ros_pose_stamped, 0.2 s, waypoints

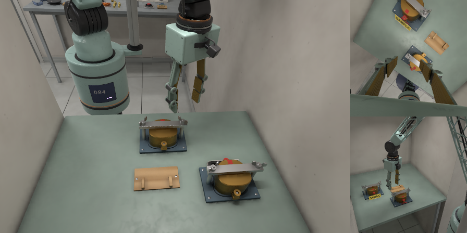R 580 281 206, 1 1 -100, 31 -95 0, 85. Base. Camera 1052 67 625, -67 26 -69, 31 95 6
pose: {position: {x: 0.5800, y: 0.2807, z: 0.2063}, orientation: {x: -0.988, y: -0.157, z: -0.003, w: 0.003}}
gripper: {position: 0.0847}
base: {forward: 0.0000, left: 0.0000, turn_left: 0.000}

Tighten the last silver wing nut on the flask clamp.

pose: {position: {x: 0.5799, y: 0.2807, z: 0.2384}, orientation: {x: -0.988, y: -0.156, z: 0.002, w: -0.001}}
gripper: {position: 0.1022}
base: {forward: -0.0001, left: -0.0001, turn_left: 0.000}
